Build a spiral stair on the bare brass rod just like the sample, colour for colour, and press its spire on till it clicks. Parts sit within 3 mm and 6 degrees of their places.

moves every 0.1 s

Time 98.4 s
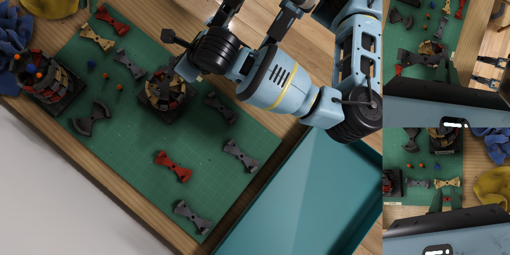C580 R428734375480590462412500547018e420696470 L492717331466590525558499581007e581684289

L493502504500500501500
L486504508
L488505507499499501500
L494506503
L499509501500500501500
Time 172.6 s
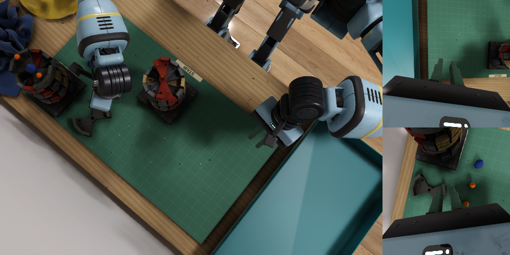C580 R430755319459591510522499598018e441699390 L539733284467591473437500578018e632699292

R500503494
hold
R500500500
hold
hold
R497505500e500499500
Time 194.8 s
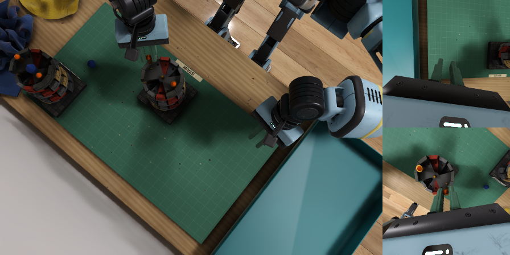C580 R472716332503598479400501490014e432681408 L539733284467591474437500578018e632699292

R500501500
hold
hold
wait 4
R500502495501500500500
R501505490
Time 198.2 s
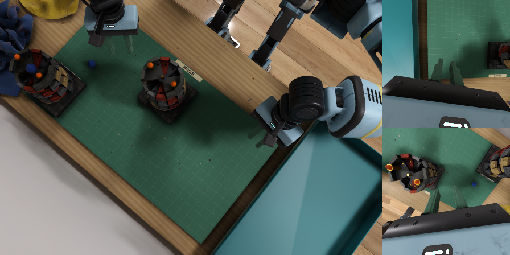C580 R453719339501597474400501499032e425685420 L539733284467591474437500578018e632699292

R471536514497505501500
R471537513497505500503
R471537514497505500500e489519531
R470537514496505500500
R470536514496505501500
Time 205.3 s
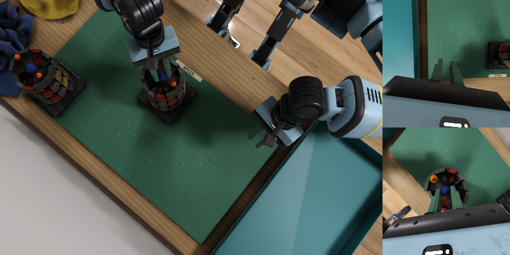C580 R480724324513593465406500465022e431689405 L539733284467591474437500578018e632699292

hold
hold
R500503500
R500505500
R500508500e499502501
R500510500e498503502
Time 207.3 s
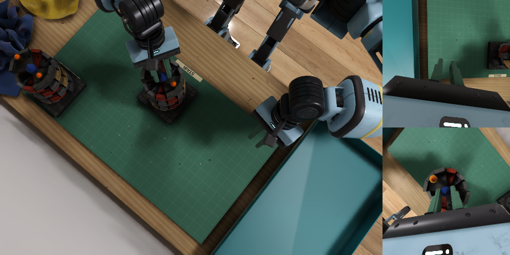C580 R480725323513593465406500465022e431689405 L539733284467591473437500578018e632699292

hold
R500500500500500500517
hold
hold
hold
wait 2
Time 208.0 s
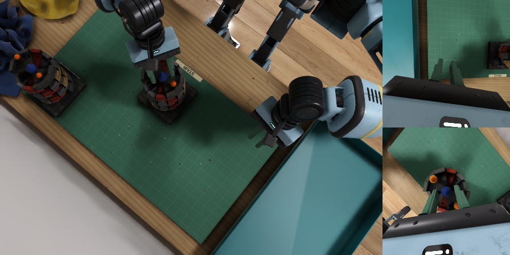C580 R480725323513593465406500465039e431689405 L539733284467591474437500578018e632699292

R500491500
R500481501
R498471506
R495468513
R489474525e491489522
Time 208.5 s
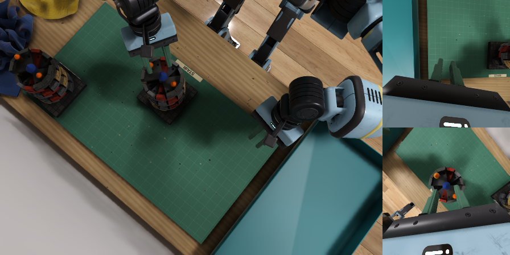C580 R478712327513593465406499465039e432685407 L539733284467591474437500578018e632699292

R485483536e485494532
R483490542e482499539
R482494544e483503540
R482496543e485504541
R484495540e488504538
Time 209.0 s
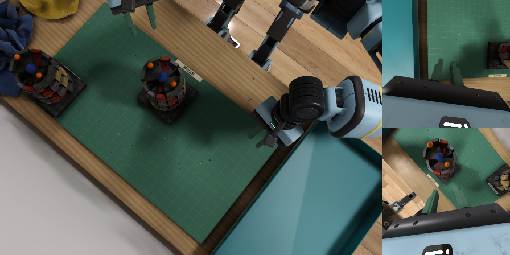C580 R469708350512593465406499465039e423684427 L539733284467591474437500578018e632699292

R488496531e492503530
R491498521
R495500510
hold
hold
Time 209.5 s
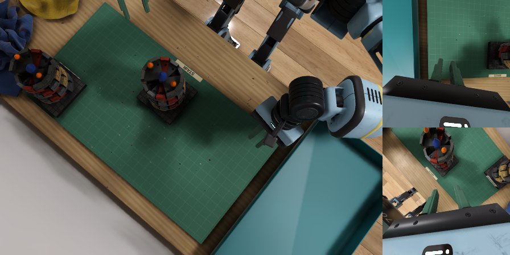C580 R466707358513593465406500465039e421685437 L539733284467591474437500578018e632699292

hold
hold
hold
hold
hold
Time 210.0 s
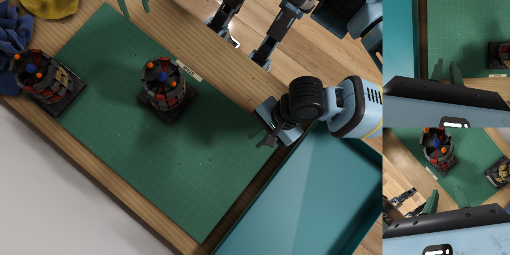C580 R466707358513593465406500465039e421685436 L539733284467591473437500578018e632699292

done
